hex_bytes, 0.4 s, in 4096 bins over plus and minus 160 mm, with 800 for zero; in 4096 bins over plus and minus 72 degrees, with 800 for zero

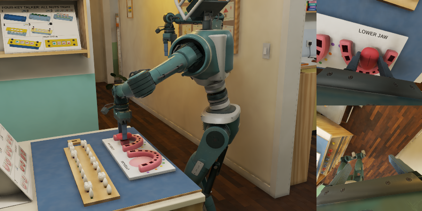R 65 206 2034, 0 100 0, 36 0 93, 110. L -176 518 1433, 0 100 1, -39 -1 92, 49. Base. Camera 1371, -1 26 97, 100 2 0

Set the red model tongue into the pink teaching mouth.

80080080080080080000080180A8698008008009BF800800800
